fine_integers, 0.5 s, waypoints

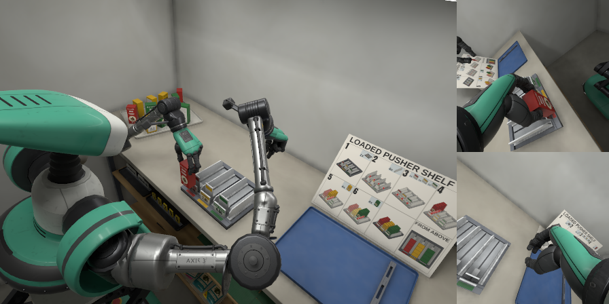R 542 -237 280, -1 1 -100, 100 0 -1, 15, tips 16 32 124, 23 61 126, 7 62 125, -10 40 66, -21 39 60. L 418 -10 158, 1 1 -100, 2 100 1, 39, tips 16 -20 124, 23 -74 126, 6 -73 125, -10 -43 56, -22 -42 51. Base. Camera -18 -588 772, 60 53 -60, 70 -72 6
54166,-23721,28040,-22116,-22170,-23,1496,1555,3158,12423,2334,6133,12580,655,6175,12524,-964,3998,6583,-2109,3940,5966,41787,-990,15848,349,31362,84,3854,1611,-1994,12430,2257,-7364,12551,584,-7332,12497,-1015,-4271,5609,-2182,-4199,5072,0,0,0

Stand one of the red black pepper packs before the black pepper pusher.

54235,-23650,28049,-22115,-22169,-20,1536,1551,3167,12421,2330,6128,12580,657,6169,12526,-968,3989,6575,-2077,3948,5898,46498,-852,15237,432,30443,108,2364,1949,-6085,10834,2066,-5040,11924,499,-5295,11711,-1030,-4298,5603,-2140,-4199,5060,30,54,-6
